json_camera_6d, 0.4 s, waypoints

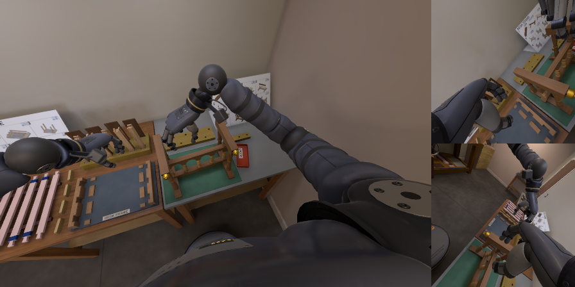R -105 -2 517, -4 59 81, -92 29 -25, 49, tips 15 15 124, 23 79 125, 6 79 125, -10 40 66, -21 39 60. L -336 46 529, 0 56 83, -5 83 -56, 38, tips 15 -20 124, 24 -73 125, 7 -73 125, -10 -40 66, -21 -39 59. Base. Head -18 55. Camera 809, 0 -57 -82
{"right": {"position": [-0.105, -0.002, 0.517], "rotation": [0.382, 0.754, -0.534, -0.923, 0.290, -0.252], "gripper": 0.049, "thumb": [0.015, 0.015, 0.124], "index": [0.023, 0.079, 0.125], "middle": [0.006, 0.079, 0.125], "ring": [-0.010, 0.040, 0.066], "little": [-0.021, 0.039, 0.060]}, "left": {"position": [-0.336, 0.046, 0.529], "rotation": [0.999, 0.039, -0.028, -0.047, 0.830, -0.556], "gripper": 0.038, "thumb": [0.015, -0.020, 0.124], "index": [0.024, -0.073, 0.125], "middle": [0.007, -0.073, 0.125], "ring": [-0.010, -0.040, 0.066], "little": [-0.021, -0.039, 0.059]}, "base": [0.000, 0.000, 0.000], "head": [-0.308, 0.959]}

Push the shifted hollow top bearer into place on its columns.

{"right": {"position": [-0.135, -0.007, 0.545], "rotation": [0.382, 0.761, -0.525, -0.923, 0.288, -0.255], "gripper": 0.038, "thumb": [0.015, 0.021, 0.124], "index": [0.023, 0.073, 0.125], "middle": [0.006, 0.073, 0.125], "ring": [-0.010, 0.040, 0.066], "little": [-0.021, 0.039, 0.060]}, "left": {"position": [-0.336, 0.046, 0.529], "rotation": [0.999, 0.035, -0.019, -0.040, 0.829, -0.558], "gripper": 0.038, "thumb": [0.015, -0.021, 0.124], "index": [0.024, -0.074, 0.126], "middle": [0.007, -0.073, 0.125], "ring": [-0.010, -0.041, 0.065], "little": [-0.022, -0.039, 0.059]}, "base": [0.000, 0.000, 0.000], "head": [-0.306, 0.960]}
